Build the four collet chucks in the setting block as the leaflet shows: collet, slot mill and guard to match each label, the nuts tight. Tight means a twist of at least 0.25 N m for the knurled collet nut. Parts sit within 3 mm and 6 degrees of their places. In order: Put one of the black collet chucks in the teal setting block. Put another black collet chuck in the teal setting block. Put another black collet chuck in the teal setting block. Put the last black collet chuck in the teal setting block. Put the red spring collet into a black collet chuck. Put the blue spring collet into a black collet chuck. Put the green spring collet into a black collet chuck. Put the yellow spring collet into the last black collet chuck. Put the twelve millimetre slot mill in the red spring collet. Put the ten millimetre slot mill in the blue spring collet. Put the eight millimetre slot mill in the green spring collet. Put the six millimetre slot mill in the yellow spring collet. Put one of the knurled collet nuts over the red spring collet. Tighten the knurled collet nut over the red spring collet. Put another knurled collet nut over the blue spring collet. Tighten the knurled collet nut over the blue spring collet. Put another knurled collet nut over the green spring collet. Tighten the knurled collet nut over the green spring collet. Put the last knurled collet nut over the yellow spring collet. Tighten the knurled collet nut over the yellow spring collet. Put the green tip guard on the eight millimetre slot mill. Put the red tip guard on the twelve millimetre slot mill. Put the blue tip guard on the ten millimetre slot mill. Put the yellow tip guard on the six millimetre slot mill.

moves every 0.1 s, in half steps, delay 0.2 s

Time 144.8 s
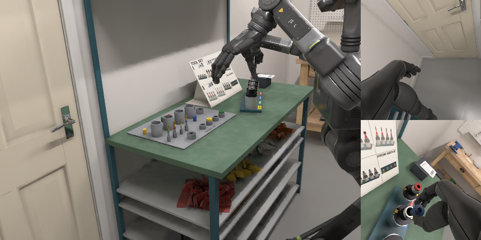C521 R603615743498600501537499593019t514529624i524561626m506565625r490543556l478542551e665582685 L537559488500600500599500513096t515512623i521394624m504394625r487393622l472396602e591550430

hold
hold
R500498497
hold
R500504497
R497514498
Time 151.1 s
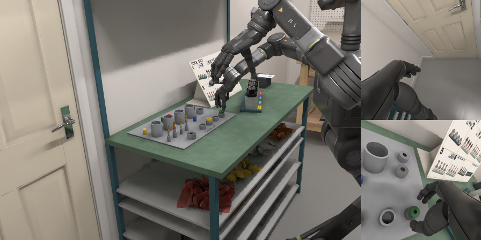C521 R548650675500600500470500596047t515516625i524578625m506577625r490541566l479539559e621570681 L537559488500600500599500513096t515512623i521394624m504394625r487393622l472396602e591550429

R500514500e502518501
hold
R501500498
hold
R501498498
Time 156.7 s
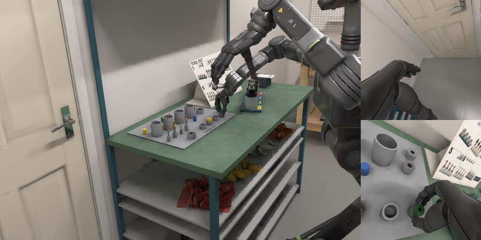C521 R548654675500600500460500592028t515526625i524567626m507569625r490541566l479539559e624573682 L537559488500600500599500513096t515512623i521394624m504394625r487393622l472396602e591550429

Rt500500499m500494500
Rt500505498i499494498m500497498r500500499
Rt500511497i499491498m499495498r500500497l500500498
Rt501516496i499490498m499493497
R501494498r500500497l501500497
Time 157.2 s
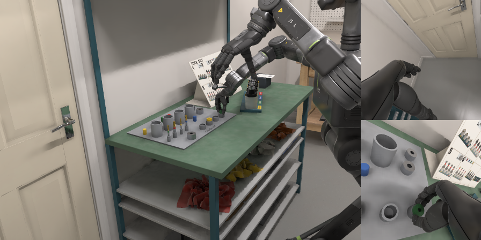C521 R548654675500600500460500592023t515528624i524564626m507566626r490541566l479539559e624573682 L537559488500600500599500513096t515512623i521394624m504394625r487393622l472396602e591550429

R501486498t502514496i499491497r500500497
R501472498i498490497m500492497l501501498
R501456498r500500497l500500498
R501454498
R500466500r500500497l500500498
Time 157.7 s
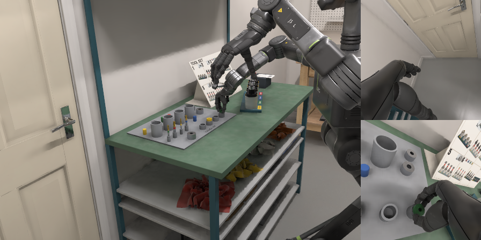C521 R548652675500600500460500592020t515530624i524563626m506566626r490541561l479540556e625573682 L536559488500600500599500513096t515512623i521394624m504394625r487393622l472396602e591550429

R500480500
Rr499501498l500501498
hold
hold
R510484507500504500500r500501499l500501499
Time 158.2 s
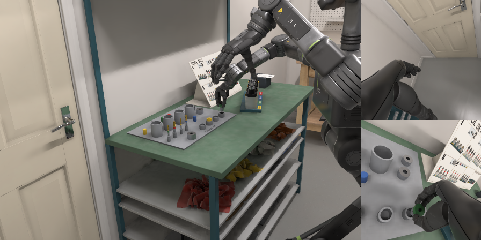C521 R548645675500600500460500592020t515529624i524563626m506565625r490541558l479540553e627571683 L537559488500600500599500513096t515512623i521394624m504394625r487393622l472396602e591550429

R521470516500508500500
R539460535500514500500
R555458550500518500500r500501499
R568456562500524500500
R575458567502530501500
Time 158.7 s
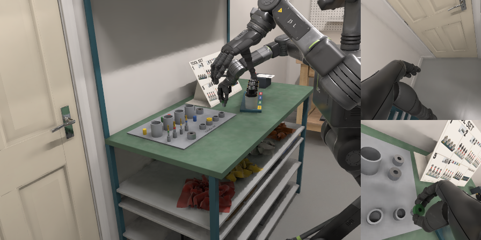C521 R553639680500600500467500594020t515529624i524563626m506565625r490542557l478541551e631571684 L536559488500600500599500513096t515512623i521394624m504394625r487393622l472396602e591550429

R574458568503534500500
R574460568501536498500
R572458567501536498500
R575458567501536498500
R574458568503536500500
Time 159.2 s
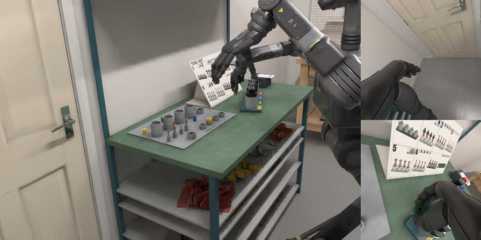C521 R571629697500600501493499600020t515529624i524563626m506565625r490543556l478541551e649574686 L537559488500600500599500513096t515512623i521394624m504394625r487393622l472396602e591550429

R574458568503534500500
R572460567501528498500e543520493
R570462563501524498500e540526490
R560474553501518498500e533524493
R544484541501512498500e525516494
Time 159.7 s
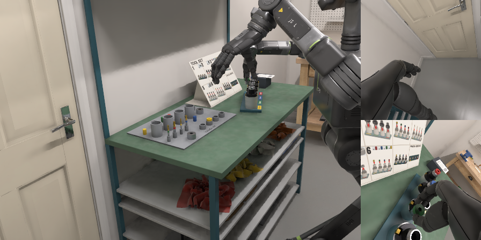C521 R590620715500600501521499598020t515529624i524563626m506565625r490543556l478541551e662578685 L537559488500600500599500513096t515512623i521394624m504394625r487393622l472396602e591550429

R525498524e515506496
R508504509
hold
hold
hold
